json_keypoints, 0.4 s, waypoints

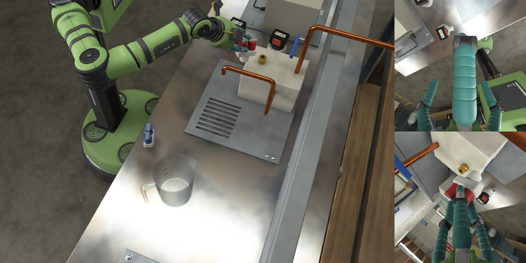R 578 -78 1139, 44 59 -68, -38 -57 -73, 31. L 443 96 1277, 0 0 -100, 0 -100 0, 102. Camera 751 -907 1958, -19 50 -85, 93 37 1
{"right": {"points": [525.6, -148.8, 1220.7, 587.7, -63.7, 1157.7, 568.5, -92.8, 1120.3]}, "left": {"points": [443.4, 95.6, 1396.8, 443.5, 34.6, 1276.8, 443.3, 156.6, 1276.8]}}

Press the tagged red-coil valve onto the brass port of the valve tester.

{"right": {"points": [541.7, -136.3, 1211.1, 608.0, -56.8, 1149.6, 600.6, -65.8, 1133.2]}, "left": {"points": [442.9, 95.7, 1397.0, 443.0, 34.7, 1277.0, 442.9, 156.7, 1277.0]}}
